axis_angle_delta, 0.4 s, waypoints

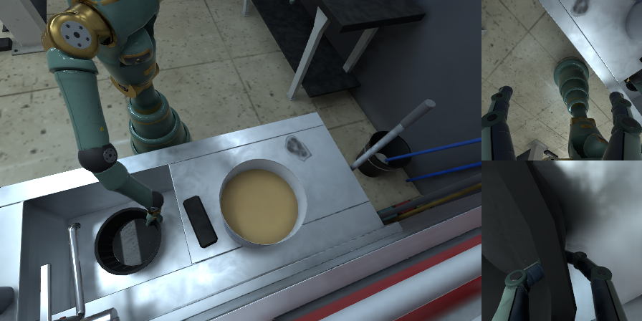R 264 -387 601, -6 -28 -96, 21 93 -28, 0, tips 0 -5 95, 0 3 95. L 465 154 1270, 0 0 -100, 0 -100 0, 83, tips 0 50 96, 0 -49 97. Camera 578 -457 1558, -12 45 -89, 90 43 9

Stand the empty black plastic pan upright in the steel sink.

right position: 0.1 0.3 -1.2; rotation: -0.70 0.25 -0.67 0.5; thumb: 0.0 3.0 -2.8; index: 0.0 -3.4 -4.2
left position: 0.0 0.0 0.0; rotation: -0.63 -0.77 -0.03 0.1
